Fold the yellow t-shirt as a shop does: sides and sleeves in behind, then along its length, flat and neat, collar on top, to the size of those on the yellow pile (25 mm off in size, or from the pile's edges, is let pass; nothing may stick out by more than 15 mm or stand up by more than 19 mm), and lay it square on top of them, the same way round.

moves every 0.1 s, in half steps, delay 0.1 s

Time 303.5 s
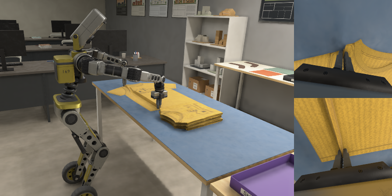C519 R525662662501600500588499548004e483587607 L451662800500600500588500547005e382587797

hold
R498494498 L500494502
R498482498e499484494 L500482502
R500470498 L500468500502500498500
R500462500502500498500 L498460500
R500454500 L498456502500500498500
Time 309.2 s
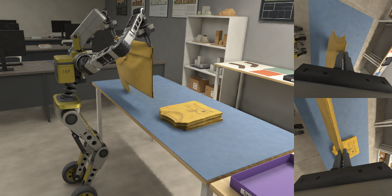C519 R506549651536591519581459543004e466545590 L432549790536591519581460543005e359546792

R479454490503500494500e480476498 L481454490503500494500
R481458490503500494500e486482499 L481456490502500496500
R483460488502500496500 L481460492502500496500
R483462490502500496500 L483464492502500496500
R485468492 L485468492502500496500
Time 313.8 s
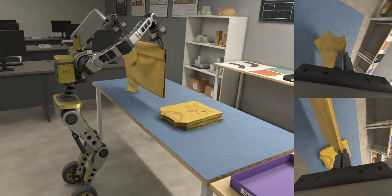C519 R529554663544587524576450541004e470544599 L454554803544587523576450541005e369544790

L500500500
hold
hold
hold
hold
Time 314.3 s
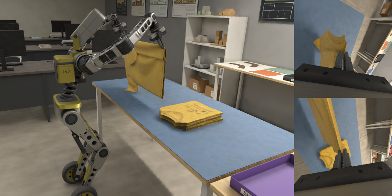C519 R529554663544587524576450541004e470544599 L454554802544587523576450541005e369544790

hold
hold
hold
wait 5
R504508502 L506506503
R512516505 L512516505502500498500
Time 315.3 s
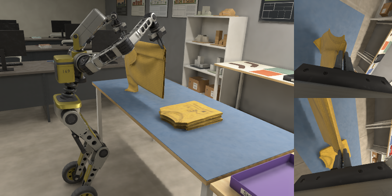C519 R529554663544587524576450541004e470544599 L454554802544587523576450541005e369544790

R517522508 L517522510
R521524512 L519526512e504504500
R523528512500500498500 L523528512
R527532513 L527530513
R531534515502500498500 L530534517502500498500
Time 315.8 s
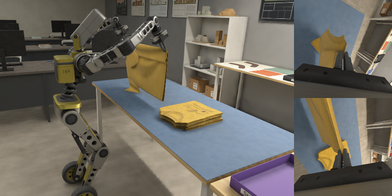C519 R533560666544587523576450541004e472546601 L459560805544586524576450541005e370546791

R534536518 L532536520
R538536520500500496500 L536536520500500496500
R542536523 L542536523
R544536525502500496500 L544536525502500498500
R546536523 L546536525502500498500
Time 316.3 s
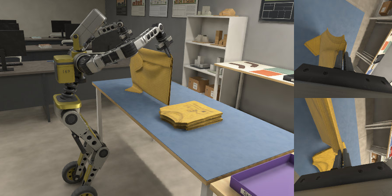C519 R543570671545586524575449541004e476550606 L468570810546586524575448541005e376549791

R546536523502500496500 L546536523502500496500
R546536525 L546536525502500496500
R544536523502500496500 L544536525502500496500
R544534523 L544534523502500496500
R542532521500500496500 L540532522502500496500
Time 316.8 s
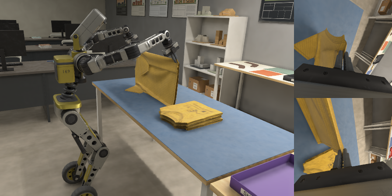C519 R556580678547584526574446540004e480555615 L481580817547584525574446540005e387553790

R538530520501500494500 L538530522502500496500
R536528520503500494500 L536528520503500494500
R534524518 L534524518
R531520515502502496500 L530520517502500496500
R527518515 L527518513502500496500
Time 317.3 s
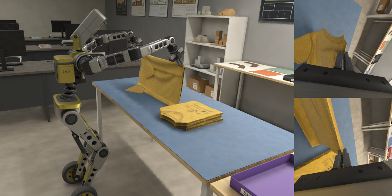C519 R566589683549583527573444539004e483559626 L491588822550583526573444539005e396558787

R521516510500500496500 L521514510502498496500
R517510508 L515512510
R510506503502500498500 L509506507502500498500
hold
hold
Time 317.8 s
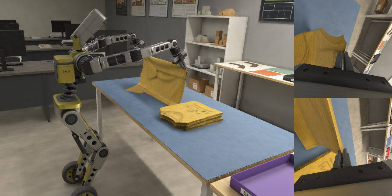C519 R571592686551581528571442539004e483562633 L497592825552581528571441538005e402561785

hold
hold
hold
R500498500
R502498500
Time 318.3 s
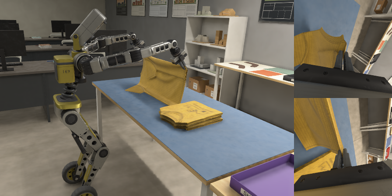C519 R571592686552581528571441538004e483562633 L497592825552581528571441538005e402561785

hold
hold
hold
hold
hold
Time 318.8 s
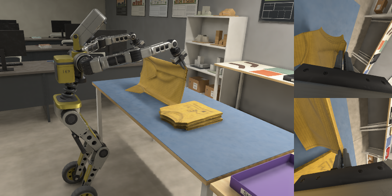C519 R571592686552581528571441538004e483562633 L497592825552581528571441538005e402561785

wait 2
R500498500
hold
R498500500 L498500498
R496506498 L490506495
R491510493 L483510492
R485516492500498500500 L477516490500498500500
R483520490 L473520485
R483526490500498500500e500500460 L471524485500498500500e460496520
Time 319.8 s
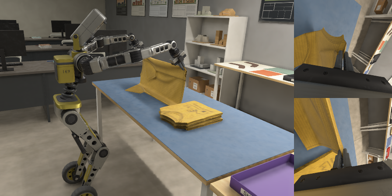C519 R569594685552581528571441539004e484563628 L493595824551581528571441539005e397561788

R483528490 L471528485
R483526490500498500500 L473528487500498500500
R485526490 L477526490
R489522493500498500500 L485520490500498500500
R492514495 L489514493
